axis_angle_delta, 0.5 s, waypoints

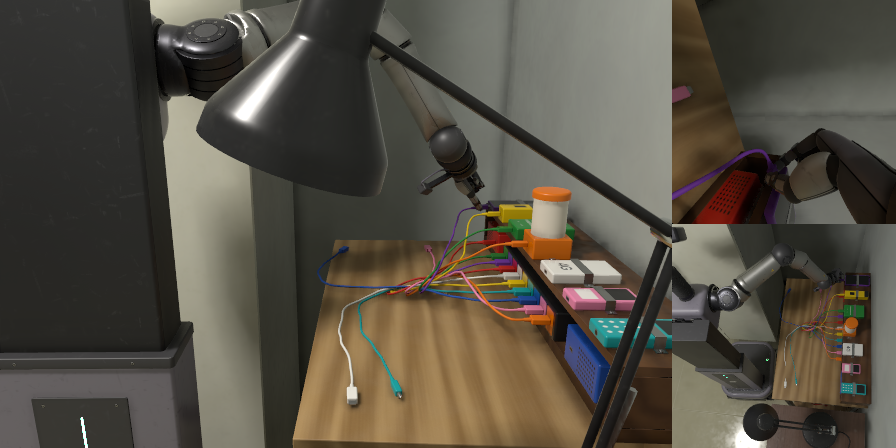R 345 -646 103, 5 -55 -83, 99 -5 10, 1, tips 15 30 104, 14 48 105, 6 38 53, -8 36 47. Base. Camera -808 -349 392, 96 1 -28, 0 -100 -1

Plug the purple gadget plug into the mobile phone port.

position: 0.0 -0.5 0.0; rotation: -0.46 0.83 -0.31 0.7; gripper: 0.1; thumb: 0.2 3.4 -2.0; index: 0.8 -3.4 -2.2; ring: 0.0 -0.1 0.1
base: 0.0 0.0 0.0
